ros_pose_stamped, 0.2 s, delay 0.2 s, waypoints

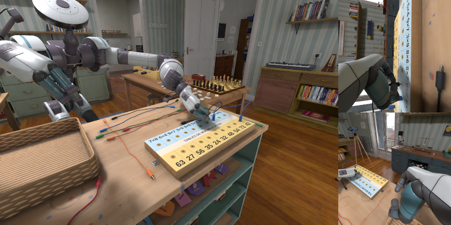R 762 -307 242, 0 48 -88, 100 -1 0, 11, tips 24 36 133, 26 81 135, 8 54 93. L 977 140 60, 65 42 -64, -60 80 -9, 0, tips 24 -43 133, 27 -69 136, 9 -56 79. Camera 1193 -467 372, -53 74 -41, 82 58 -2
right_pose: {position: {x: 0.7622, y: -0.3071, z: 0.2424}, orientation: {x: -0.687, y: -0.683, z: -0.177, w: 0.176}}
right_gripper: {position: 0.0111}
right_thumb: {thumb_x: 0.0243, thumb_y: 0.0361, thumb_z: 0.1332}
right_index: {index_x: 0.0262, index_y: 0.0807, index_z: 0.1349}
right_middle: {middle_x: 0.0084, middle_y: 0.0544, middle_z: 0.0931}
left_pose: {position: {x: 0.9769, y: 0.1402, z: 0.0604}, orientation: {x: -0.305, y: 0.852, z: 0.098, w: 0.413}}
left_gripper: {position: 0.0000}
left_thumb: {thumb_x: 0.0243, thumb_y: -0.0433, thumb_z: 0.1333}
left_index: {index_x: 0.0271, index_y: -0.0689, index_z: 0.1363}
left_middle: {middle_x: 0.0088, middle_y: -0.0559, middle_z: 0.0785}

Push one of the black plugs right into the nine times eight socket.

right_pose: {position: {x: 0.7624, y: -0.3068, z: 0.2419}, orientation: {x: -0.683, y: -0.686, z: -0.179, w: 0.173}}
right_gripper: {position: 0.0110}
right_thumb: {thumb_x: 0.0238, thumb_y: 0.0364, thumb_z: 0.1329}
right_index: {index_x: 0.0264, index_y: 0.0803, index_z: 0.1346}
right_middle: {middle_x: 0.0076, middle_y: 0.0544, middle_z: 0.0929}
left_pose: {position: {x: 0.9777, y: 0.1413, z: 0.0543}, orientation: {x: -0.305, y: 0.853, z: 0.100, w: 0.412}}
left_gripper: {position: 0.0006}
left_thumb: {thumb_x: 0.0263, thumb_y: -0.0573, thumb_z: 0.1263}
left_index: {index_x: 0.0301, index_y: -0.0549, index_z: 0.1273}
left_middle: {middle_x: 0.0088, middle_y: -0.0549, middle_z: 0.0793}
